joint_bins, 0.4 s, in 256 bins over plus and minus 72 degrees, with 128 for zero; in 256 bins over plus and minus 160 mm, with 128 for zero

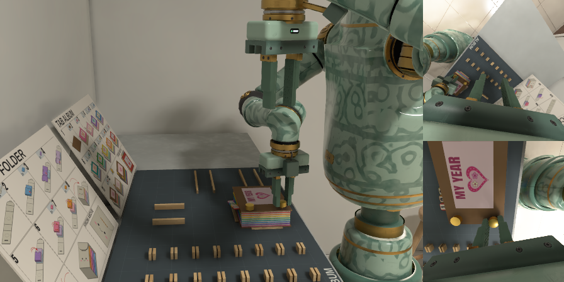R joints 60 2 -89 105 96 -123 -141, 285 65 855, 0 0 -100, -97 -24 0, 20. L joints 105 73 -72 120 163 -144 -132, 368 346 1153, 1 -1 -100, 85 53 0, 34. Torso joints 344. Base. Camera 521 999 1266, -7 -96 -26, -100 7 0

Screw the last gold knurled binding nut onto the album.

131 128 125 128 128 133 204 28 128 128 128 128 128 128 128 79 127 128 128 128
